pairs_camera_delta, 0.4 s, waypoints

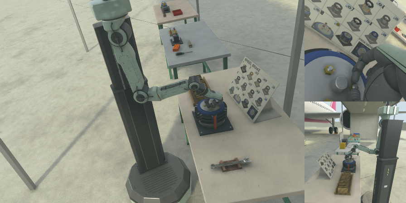R 414 38 1617, 19 81 56, 98 -21 -3, 3, tips 21 39 129, 31 69 131, 8 53 79, -13 50 70. Base. Camera 1156, -19 -81 -56

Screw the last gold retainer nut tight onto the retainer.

position x=+0 y=+0 z=+2 rotation rx=+0.5 ry=+3.6 rz=+2.1 grip=-3 thumb thumb_x=+5 thumb_y=+19 thumb_z=-9 index index_x=-3 index_y=-17 index_z=-11 middle middle_x=+0 middle_y=+0 middle_z=+0 ring ring_x=+0 ring_y=+1 ring_z=-1 | base forward=+0 left=+0 turn_left=+0.1
